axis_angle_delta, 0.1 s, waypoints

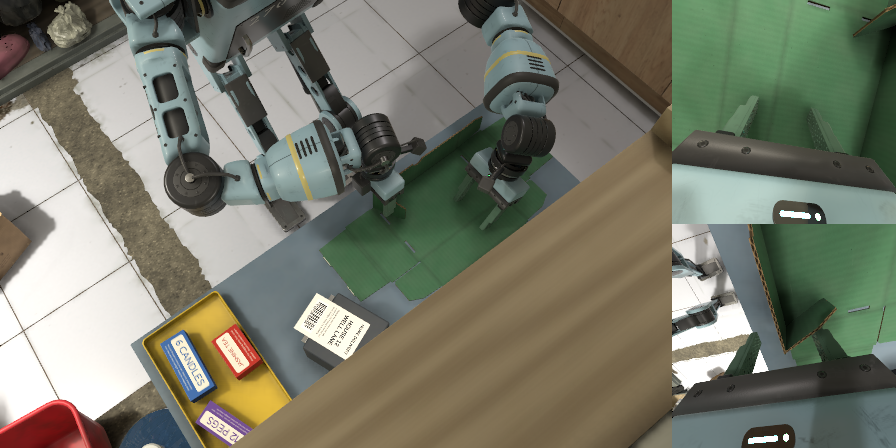R 502 -103 825, 0 0 -100, 100 -4 0, 69. L 641 34 798, -3 -43 -90, -100 6 0, 69. Base. Camera 914 -464 1914, -35 22 -91, 63 77 -6

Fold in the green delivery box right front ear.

right position: 0.2 1.8 0.0; rotation: -0.31 -0.45 -0.83 0.7; gripper: 6.4
left position: -0.2 0.0 -1.1; rotation: 0.75 0.46 -0.48 0.5; gripper: 7.0
base: 0.0 0.0 0.0
